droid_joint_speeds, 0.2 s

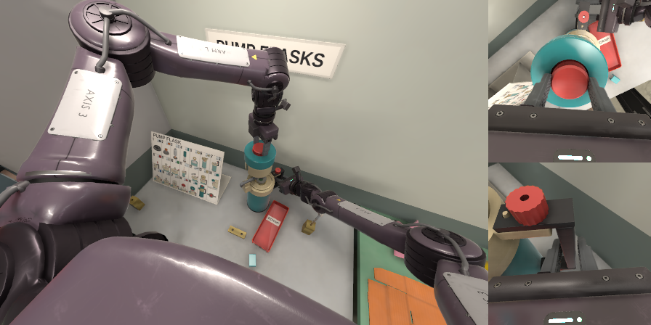R joints 61 16 -112 58 5 2 -103, 626 58 151, 51 66 -55, 80 -61 0, 23. L joints 118 25 -122 87 -72 25 -69, 545 148 413, 1 0 -100, -62 -78 -1, 55. Torso joints 880. Camera 128 31 846, 58 26 -77, 40 -92 0

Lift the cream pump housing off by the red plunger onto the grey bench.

[0.00, 0.00, 0.00, 0.00, 0.00, 0.00, 0.00, 0.55, 0.13, 0.16, -0.31, -0.22, 0.18, -0.06, -1.01, 0.57, 0.000]
